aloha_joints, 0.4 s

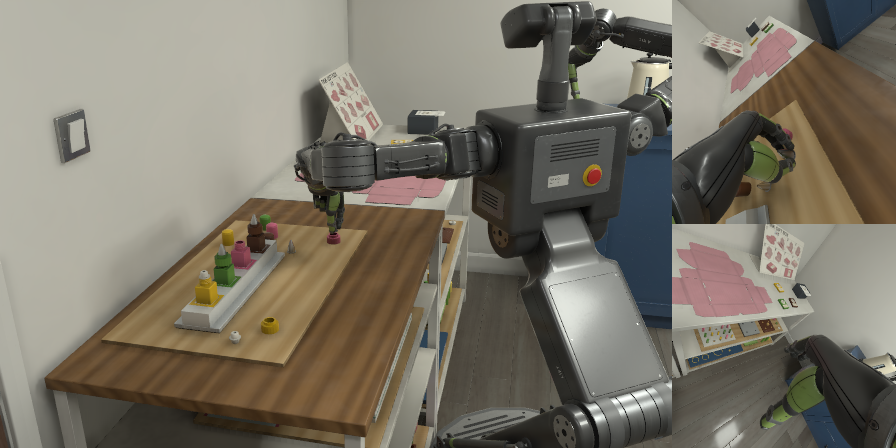R joints -1 114 33 122 -77 74 -136, 382 -307 314, 0 0 -100, 100 0 0, 96, tips 15 -12 123, 21 106 124, 4 106 125, -13 107 122, -28 104 102. L joints 71 120 -83 128 112 -43 -36, 274 410 86, 1 0 -100, -83 55 -1, 9, tips 15 -33 124, 24 -57 125, 6 -58 125, -10 -41 58, -21 -41 53. Torso joints 342. Base. Camera -1220 925 707, 88 -31 -36, -34 -94 -3
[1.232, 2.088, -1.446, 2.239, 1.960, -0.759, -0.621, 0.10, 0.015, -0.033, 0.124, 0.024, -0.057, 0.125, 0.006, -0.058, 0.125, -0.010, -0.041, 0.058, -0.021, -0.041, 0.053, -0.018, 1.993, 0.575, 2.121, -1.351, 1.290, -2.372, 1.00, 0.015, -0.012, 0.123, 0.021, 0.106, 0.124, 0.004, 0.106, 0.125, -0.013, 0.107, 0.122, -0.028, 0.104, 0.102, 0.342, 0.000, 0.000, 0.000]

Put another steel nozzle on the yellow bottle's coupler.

[1.330, 2.259, -1.468, 2.033, 2.181, -0.973, -0.924, 0.00, 0.016, -0.044, 0.121, 0.023, -0.051, 0.123, 0.006, -0.052, 0.123, -0.011, -0.042, 0.056, -0.021, -0.042, 0.051, -0.018, 1.993, 0.575, 2.121, -1.351, 1.290, -2.372, 1.00, 0.015, -0.012, 0.123, 0.021, 0.106, 0.124, 0.004, 0.106, 0.125, -0.013, 0.107, 0.122, -0.028, 0.104, 0.102, 0.342, 0.000, 0.000, 0.000]
